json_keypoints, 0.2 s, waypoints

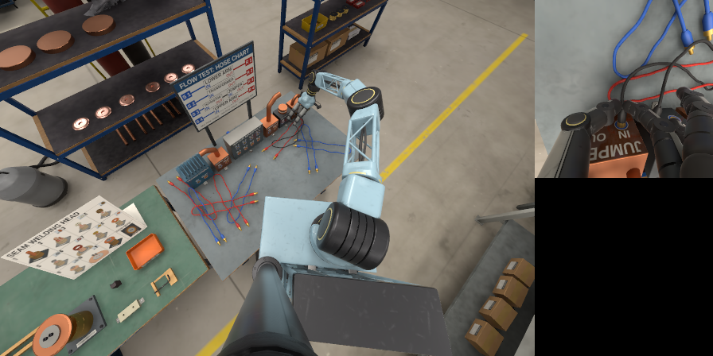R 908 57 61, -13 18 -97, -73 65 22, 0, tips 0 -16 177, 30 95 176, 0 8 179, -30 94 176. Base. Head 5 68. Camera -4 207 1058, 38 4 -92, 9 -100 0
{"arm": {"points": [923.5, 35.0, 177.7, 915.2, 50.4, 58.6, 900.5, 63.6, 63.0], "thumb": [0.0, -15.9, 176.8], "index": [30.3, 94.5, 176.0], "middle": [0.0, 7.7, 178.7], "ring": [-30.3, 94.1, 175.9]}, "base": [0.0, 0.0, 0.000], "head": [0.095, 1.179]}

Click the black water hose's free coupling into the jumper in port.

{"arm": {"points": [919.2, 32.1, 178.4, 912.1, 48.7, 59.3, 897.5, 61.7, 63.7], "thumb": [0.0, 8.2, 165.0], "index": [30.3, 94.0, 175.8], "middle": [0.0, -25.7, 159.1], "ring": [-30.3, 94.1, 175.8]}, "base": [0.3, 0.0, 0.002], "head": [0.093, 1.178]}
